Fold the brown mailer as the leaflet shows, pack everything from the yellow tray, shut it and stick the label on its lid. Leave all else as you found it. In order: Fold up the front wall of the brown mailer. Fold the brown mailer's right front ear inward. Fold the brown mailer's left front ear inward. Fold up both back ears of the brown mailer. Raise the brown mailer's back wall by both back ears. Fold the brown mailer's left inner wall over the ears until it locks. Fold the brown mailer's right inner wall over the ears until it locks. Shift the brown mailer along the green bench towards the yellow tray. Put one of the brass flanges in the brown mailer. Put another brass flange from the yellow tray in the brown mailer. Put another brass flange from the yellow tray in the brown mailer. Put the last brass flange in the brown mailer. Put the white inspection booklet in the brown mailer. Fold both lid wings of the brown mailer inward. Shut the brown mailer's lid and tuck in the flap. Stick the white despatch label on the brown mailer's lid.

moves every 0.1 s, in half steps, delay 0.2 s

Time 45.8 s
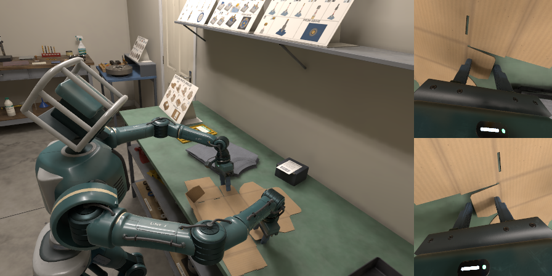C527 R556688432498597525465476591050e504627366 L527690501515597480465524590050e447628533

R484446544523502497500e498484482 L514446457484498484500
R478458558514502502496e502484512 L520458442489500492496
R478476562508500503500e504488527 L525474437494500497500
R478490558504500503490 L524490443496500497491
R479502550506500503500 L521504450494500497500
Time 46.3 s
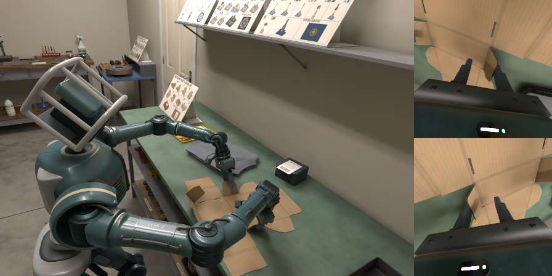C527 R552678442500592539467463587047e503624363 L531679491526592471467537587047e446626535

R482516544512500504493 L516516458488500496493
R488526533514500504500 L512526467487500494500
R491532523513500506497 L509532475487500494497
R494534513 L506534487
R497532510 L505532491
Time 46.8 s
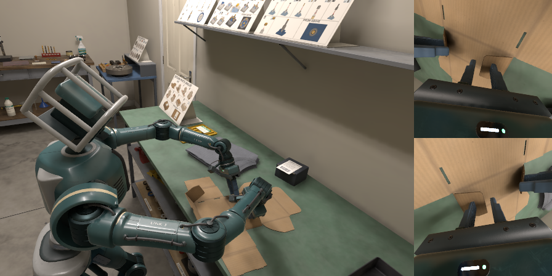C527 R547682454497588547468454583030e504628368 L535683479529588463468546583030e450631528

R499520504 L503520496
R500504498498500500500 L500504502502500502500
R504482488488496502500 L496482512510504515500
R509460475473494504506 L491462525522508529500
R517450462462494501500 L483464540534506531500
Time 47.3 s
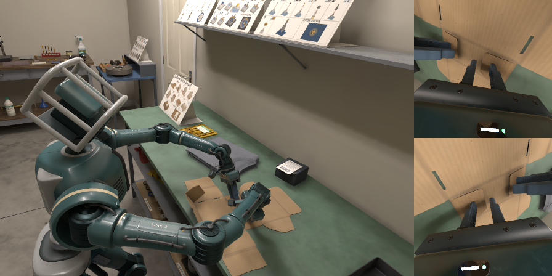C527 R547685455496588547468454583030e504630369 L536687478528589463468545583030e451633527

R519454452456496496509 L479484554541504526494
R514456455457498492500e499446540 L483504552542502520500
R506454467463498493500e494448533 L489518539538500515491
R498450473470498496500 L495518522525500509500
R489454476476500499500 L499512508510500503484
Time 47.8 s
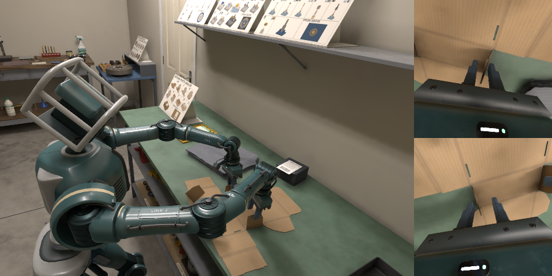C527 R550673445496599513465486593040e505619379 L532682490504600493464508593020e457623516

R490470487486500500500 L500508500
hold
L500502498
hold
hold
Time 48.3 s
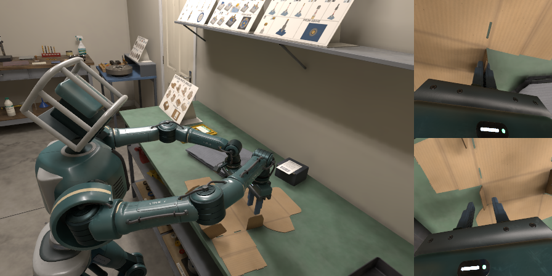C527 R548665441497600499464500593040e503611383 L531684491502600501464500593002e459623513

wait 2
L496498497504500486500
L492494497510500473500
R498500500 L490494499512500469500
L490494499512500469500
L490494497512500467500
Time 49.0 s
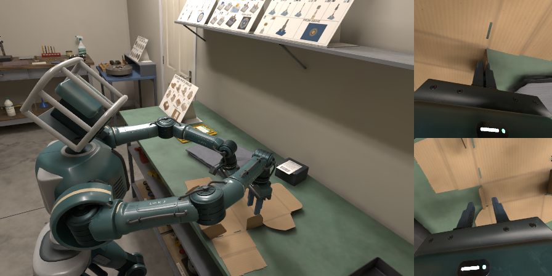C527 R548665441497600499464500593040e503612383 L530683491514599506464500593002e456621519

R500504500500500500496 L490496497512500467500
R500532500 L490496497512500467500
R498564498500500500486 L490498497510500471500e483482520
R498572498 L494500497506500483500
R498558500500500500489 L498500498503500494500
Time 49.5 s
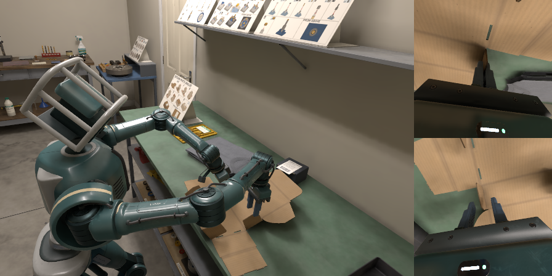C527 R548670441497600499464500593031e504613382 L528682490542589516464500593002e450616528

R500534500 L500502500
R500512500500500500484
hold
hold
hold
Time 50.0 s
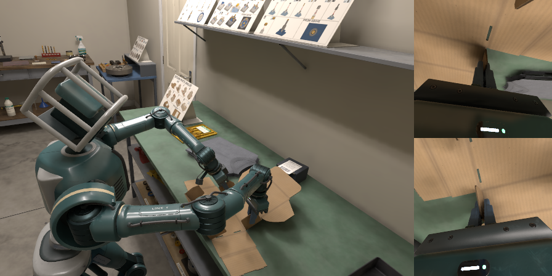C527 R548680440497600499464500593003e504619382 L527681490546587518464500593002e449614530

L500502500500500498530
hold
hold
hold
hold
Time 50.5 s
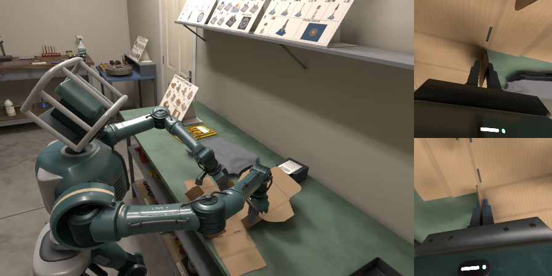C527 R548680440496600499464500593002e504619382 L527682490547587518464500593025e449614530

hold
R500500500501500496500 L500498500500500502500
R496498499506500485500 L496498499494500515500
R492498497512500471500e498478437 L492496497490500531500
R491498495515500466500 L491494495487500539500
R489498494513500465500 L491492493485500538500
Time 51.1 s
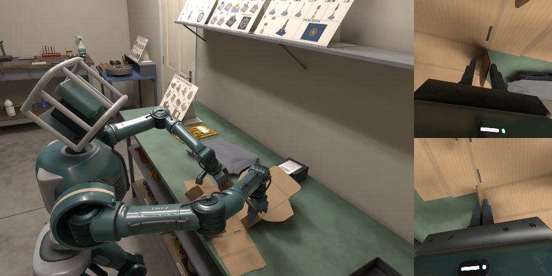C527 R547680440503600501464500593002e504617375 L526681490540590515464500593032e450614528

R488498496513500465500 L489492494485500536500
R486500496515500466500 L489492494485500536500
R487502494515500466500 L489492494485500538500
R488502496512498469500 L489494494487502537492
R492502499507498481500 L492506497493502521500
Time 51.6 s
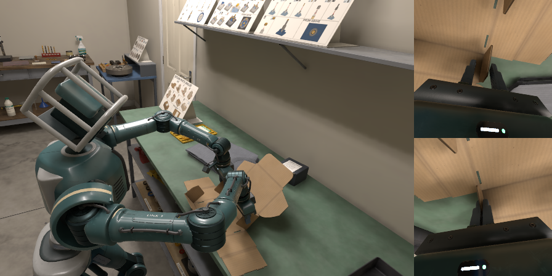C527 R544679439535593513465500594002e502614361 L523679488505600502464500593032e455617520

Re498494498 L496518499497500508489
L498516502
R500502500500500500500 L500506500
hold
hold
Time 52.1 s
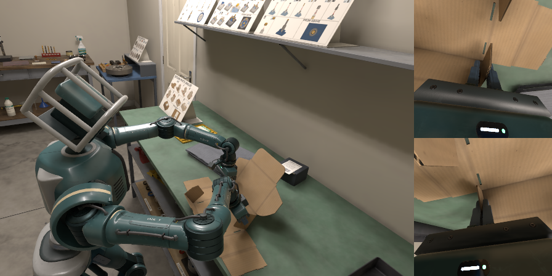C527 R542680439545588517464500593002e502613358 L522681488491600497464500593016e457620517

L500500500500500498484
hold
hold
hold
R500502500500500500530
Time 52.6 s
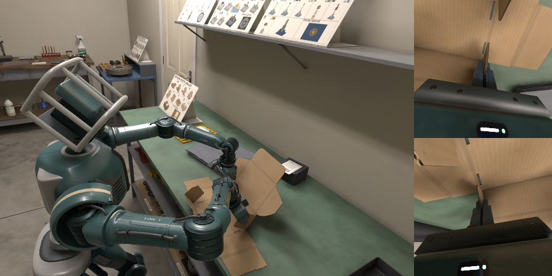C527 R542680438545587517464500593002e502613358 L522681488492600497464500593003e457620517

hold
hold
hold
hold
hold
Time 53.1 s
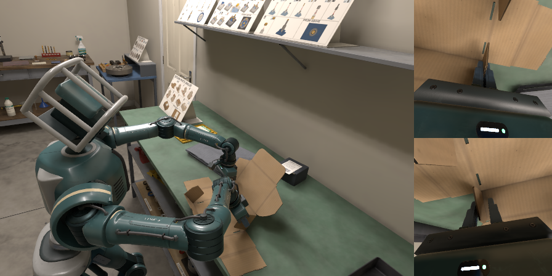C527 R542680438545588517464500593028e502613358 L522681488492600497465500594002e457620517

R488498496502500498500 L498502500503500492500
R465494487503500494500 L494504497509500479500
R448492479503500492500 L490504497512498469500
R444494478503500492500 L488504496512498467500
R444494478503500494500 L488506496512500467500
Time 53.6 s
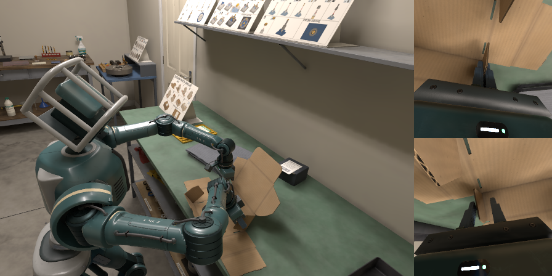C527 R536679436548586519464500593032e500613354 L521681487505600502464500593002e453618523

R444494478503500494500e490494472 L488508496512500467500
R442492478503500492500e490494481 L488508496512500469500
R442494478501500492500e492496483 L490510497512500469500
R462510485501500496496 L492508497509500477500
R496538497 L496506499504500488500
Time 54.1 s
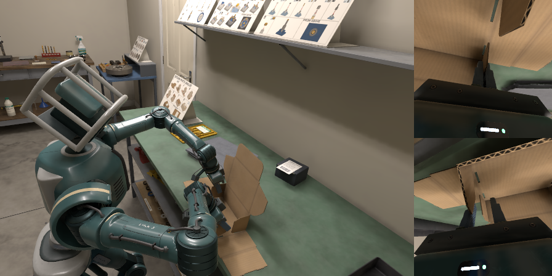C527 R522677431554582521464500593032e498613348 L518683486532594513464500593002e449614530

R515554506500500500492
R515544506
R513528506497500506500
R520528505494500517500
R529526510494500517500
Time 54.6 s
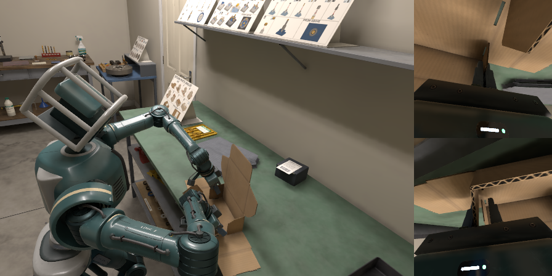C527 R521684431554581521464500593024e499617348 L517683486539591516464499593002e447613531

R535522513
R537518513e507504523
R537518513
R531516512
hold
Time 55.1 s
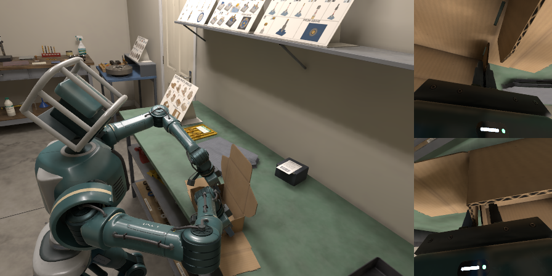C527 R529687434546587518464500593024e500616352 L517683486539591516464499593002e447613531

R502504500500502498492
R493502495
R488500496
hold
R498504498
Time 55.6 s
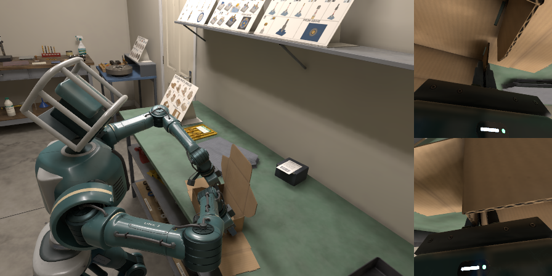C527 R530688434546587518465500594016e501617354 L517683486539591515464499593002e447613531

R500504498500500498484
hold
hold
hold
R498506502500498500500
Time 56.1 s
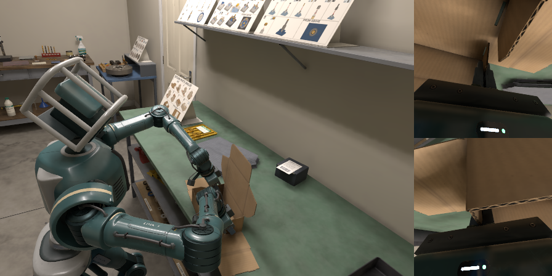C527 R530688434547587517465500594003e501617353 L517683486539591516464499593002e447613531

hold
hold
L502504502498500500528
hold
hold
L502500500
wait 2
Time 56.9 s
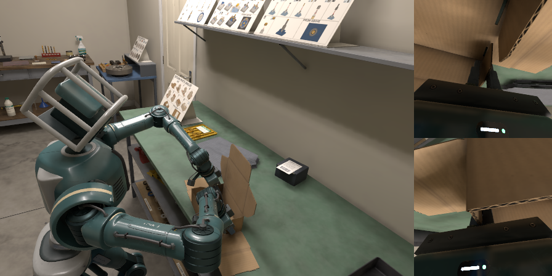C527 R530688434547587518465500594002e500617353 L517684486539591515464500593020e447613531

L494486497
L485460494
L477442491
L473438490
L464446511486502502490
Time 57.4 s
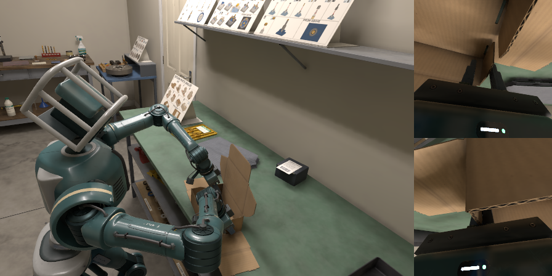C527 R530688434547587518465500594002e500617353 L515678485540591515464500593030e445609533

L451462548461504503500e409506589
L445476579445504503470e372528610
L444482587439502502500
L450498586439498504500
L458520589441494504500
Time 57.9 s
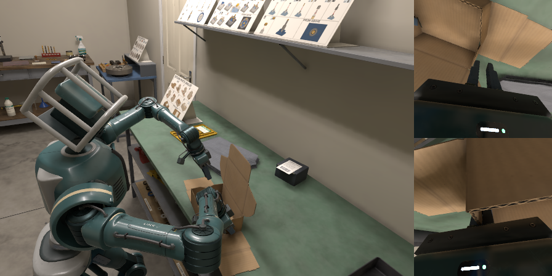C527 R530688434547587518464500593002e500617353 L504667493538592492466522591012e428609548

L467538592443490504500
L472548591445488505500
L476560577453488504500
L482576560465490503500
L489566537480494501500
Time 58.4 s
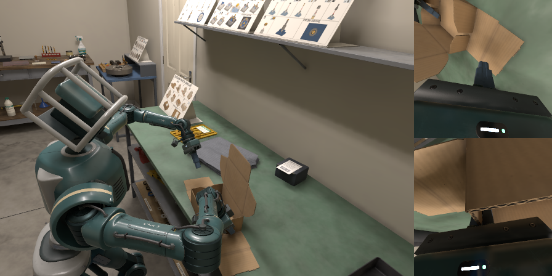C527 R530688434547587518464500593002e500617353 L493674519538574444458567561000e397628561

L496532516492498501500
hold
hold
L500502498
hold
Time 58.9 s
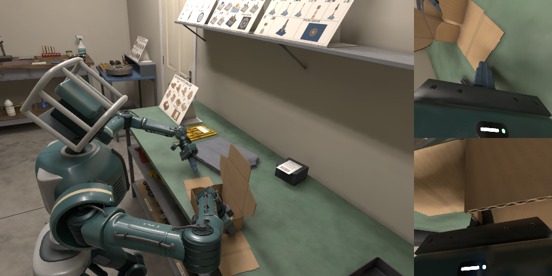C527 R530688434547586518464500593002e500617353 L490684526539566436456574550000e395632561

hold
L502502498
hold
hold
hold
R500506498504500503500 L498504502
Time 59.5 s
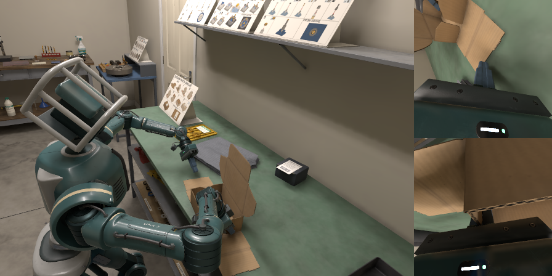C527 R530688434547586518464500593002e500617353 L490685525539567436455574550000e395633561

R500506498510500503500 L496508501498502500500
R501506496512500504500 L496508503498504500500
R501506496512500504500 L497508504500504500500
R500506498512500504500 L497508504500504500500
R500506498512500504500 L498508498500504500500
R500506498508500503500 L504506482e510496499
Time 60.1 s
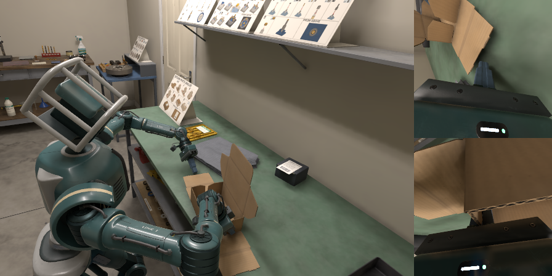C527 R530688434545586525464492593002e499618349 L490686526538566435457575551000e395633561

L511504463
L516502454
L516502456
R500508500494500499500 L512496467494500499500
R500510500486500496500 L507486477488502496518
